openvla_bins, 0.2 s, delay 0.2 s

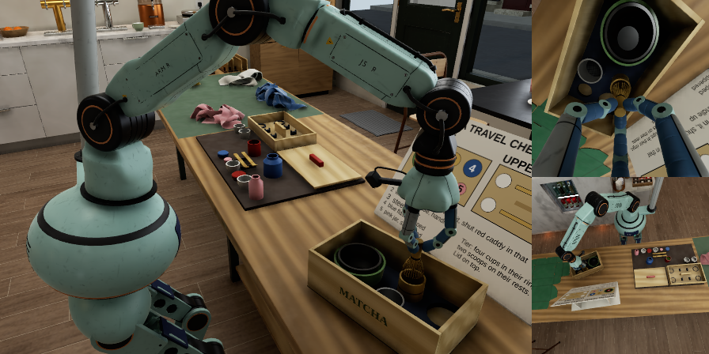R 271 118 713, 2 89 46, 76 -31 56, 9, tips 0 -13 145, 11 6 144, -11 6 144. Base. Camera 583, -2 -88 -47

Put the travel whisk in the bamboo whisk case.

128 134 131 128 128 128 12 128 128 128 128 128 128 128 128 128 128 128 128
